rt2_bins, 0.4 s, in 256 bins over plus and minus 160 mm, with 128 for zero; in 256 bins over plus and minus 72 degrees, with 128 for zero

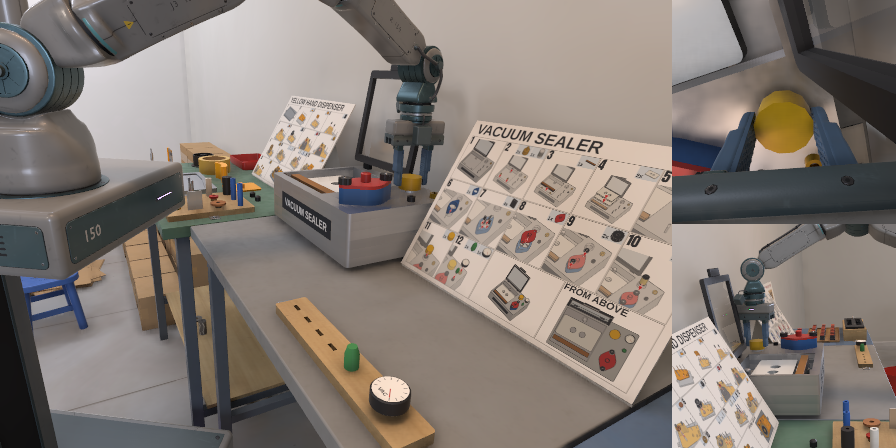R 613 328 136, 0 0 -100, 92 39 0, 47. Camera 560 -583 337, -10 94 -32, 99 12 3

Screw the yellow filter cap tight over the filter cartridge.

0 128 128 128 127 128 42 169
